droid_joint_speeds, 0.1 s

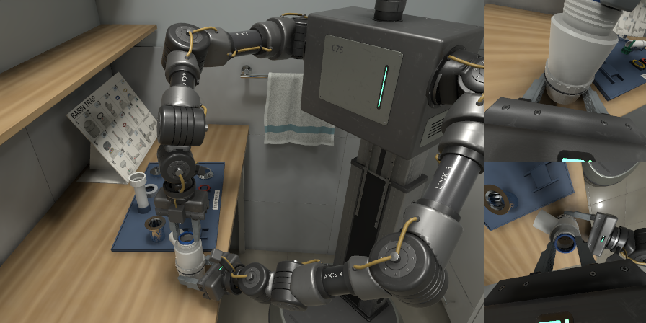R joints 96 2 -117 73 -66 14 117, 582 -69 138, 0 0 -100, -71 71 0, 39. L joints 55 17 -104 70 9 6 -118, 581 -65 18, 36 -86 -36, -92 -39 0, 65. Torso joints 812. Base. Camera 815 502 729, -48 -69 -54, -81 58 -2

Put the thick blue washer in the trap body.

[0.00, 0.00, 0.00, 0.00, 0.00, 0.00, 0.00, 0.53, 0.00, 0.00, 0.00, 0.00, 0.00, 0.00, 0.00, 0.50, 0.000, 0.000, 0.000, 0.00]
